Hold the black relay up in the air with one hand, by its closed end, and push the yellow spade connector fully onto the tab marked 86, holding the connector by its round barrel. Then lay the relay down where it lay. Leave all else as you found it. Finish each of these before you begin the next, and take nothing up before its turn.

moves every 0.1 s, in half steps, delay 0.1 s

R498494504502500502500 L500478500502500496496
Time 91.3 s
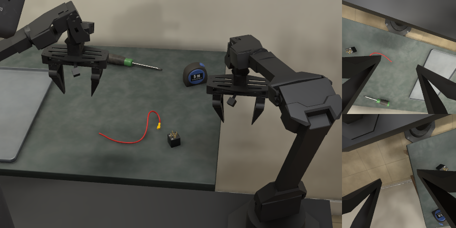C540 R533723504500600499401500512066 L440708514498600499401499513066

L508486501505506492500
L523498506513514487496
L543516509523524480500
L559520509532536471496
L571516510539542465500
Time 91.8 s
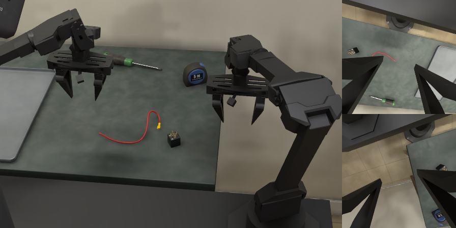C540 R533723503500600499401500512066 L444713516502600505402501521055

L577516512543546460496
L579518516543546460500
L580520518543548460500
L580518520543548460500
L582514520543548460500
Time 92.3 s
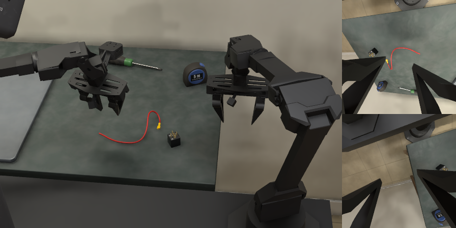C540 R533723503500600499401500512066 L459726519527593526415510552050

L584512519543548460500
L585516515543548460500
L587530515543548462500
L589552513541548467500
L585564513538544473500
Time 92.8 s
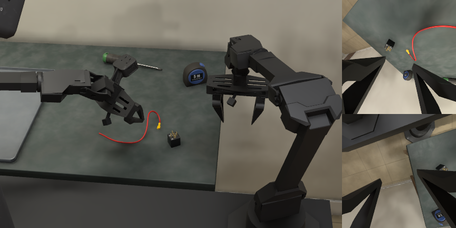C540 R533723503500600499401500512066 L475734522557574536439508579050

L578570516528534478500
L564562521519522484500
L554540524
L540516519
L527496512
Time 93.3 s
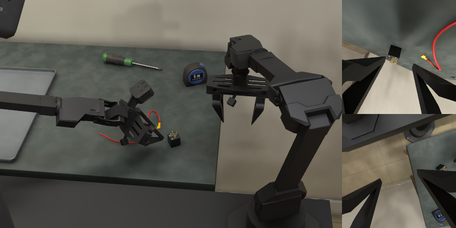C540 R533723504500600499401500512066 L488751525570563534456500590050

hold
hold
L514472503502502494496
L524472500503504490500
L538474499507506487500
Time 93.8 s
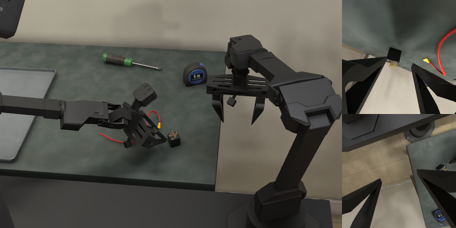C540 R533723504500600499401500512066 L489753525571562534457500590046

L552482500507508485500
L558490499509508485500
L554496502
L544498504501504492500
L533496505
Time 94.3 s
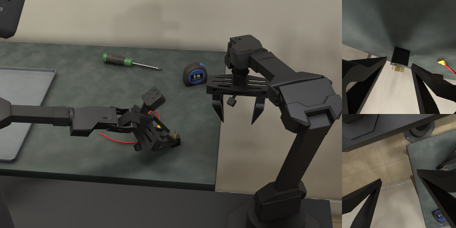C540 R533723504500600499401500512066 L497756526575557533460499592046

L525492508500500496460
L517484509500498494460
L513478507502498494466
hold
hold
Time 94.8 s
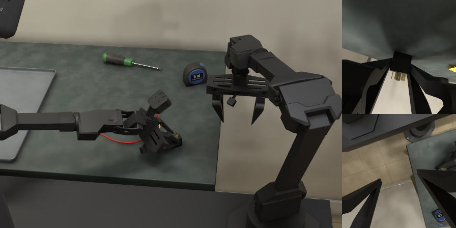C540 R533723504500600499401500512066 L500758526575557533461499592027

hold
L506450502
L502420502
L481388508500508498500
L455354516500518498500
L436338527500526498500
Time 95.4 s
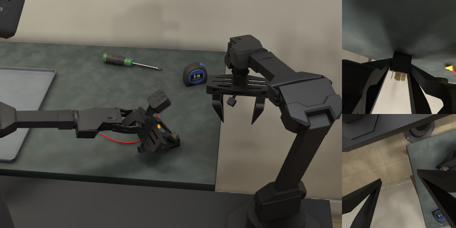C540 R533723504500600499401500512066 L497757526573561530464497593027

L423334540496526494500
L409354545494528496500
L395382540490532501500
L384388535488540501500
L376380532488544499500
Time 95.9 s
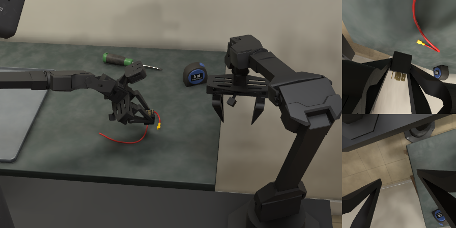C540 R533723504500600499401500512066 L480740532574566512488496599027

L370374534488548497500
L366374535488552495500
L368378535487554493500
L370382532487556493500
L378386530491552491500
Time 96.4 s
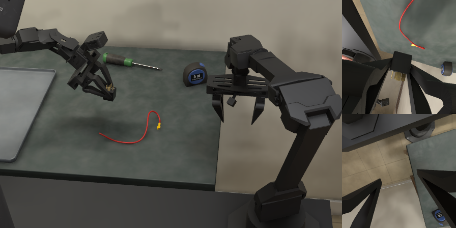C540 R533723504500600499401500512066 L453727539570569479524506597027

L394386526495546486500
L415394521499538486500
L439406513501528486500
L464422507503518488500
L486440501503510490500
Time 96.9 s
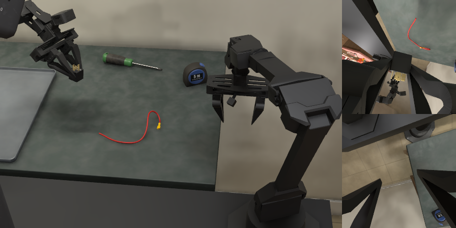C540 R533723504500600499401500512066 L434716544562565456550511586027

hold
L502456498
R496494506502500500489
R481500520
R461510539502500500486
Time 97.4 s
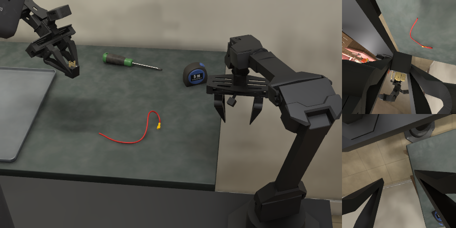C540 R533723504500600499401500512055 L432714544561564454552511585027

R435522565500498502500
R415530587500498502489
R401532598500498504500
R394530603500498504489
R390532603500498504500
